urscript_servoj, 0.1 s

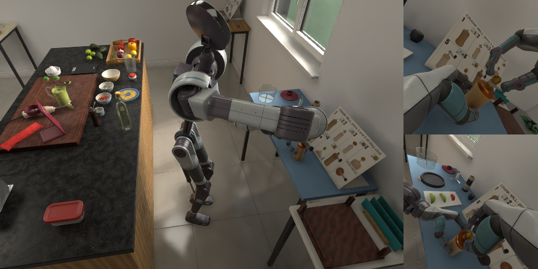R joints 119 31 -131 106 82 -22 23, 649 -3 1017, -1 -2 -100, 55 84 -2, 28, tips 21 34 153, 34 82 154, 9 82 154. L joints 11 18 -24 107 16 -22 83, 647 2 912, 41 -88 -26, -91 -42 1, 45, tips 22 -24 153, 34 -88 155, 9 -89 155. Torso joints 553. Base. Camera 217 -1126 2036, -12 71 -69, 99 17 0
servoj([2.0783, 0.5468, -2.2803, 1.8572, 1.4347, -0.3816, 0.4021]) # right
rq_move(195) # right
set_thumb([0.021, 0.034, 0.153]) # right
set_index([0.034, 0.082, 0.154]) # right
set_middle([0.009, 0.082, 0.154]) # right
servoj([0.1923, 0.3199, -0.4151, 1.8754, 0.2728, -0.3852, 1.4432]) # left
rq_move(160) # left
set_thumb([0.022, -0.024, 0.153]) # left
set_index([0.034, -0.088, 0.155]) # left
set_middle([0.009, -0.089, 0.155]) # left
set_torso([0.553])
set_base([0.000, 0.000, 0.0000])

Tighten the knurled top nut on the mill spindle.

servoj([2.0044, 0.5897, -2.1797, 1.8121, 1.7079, -0.4356, -0.0416]) # right
servoj([0.1934, 0.3190, -0.4147, 1.8767, 0.2729, -0.3862, 1.4438]) # left
rq_move(191) # left
set_thumb([0.025, -0.060, 0.143]) # left
set_index([0.032, -0.070, 0.150]) # left
set_middle([0.008, -0.072, 0.149]) # left
set_base([0.000, 0.000, 0.0004])
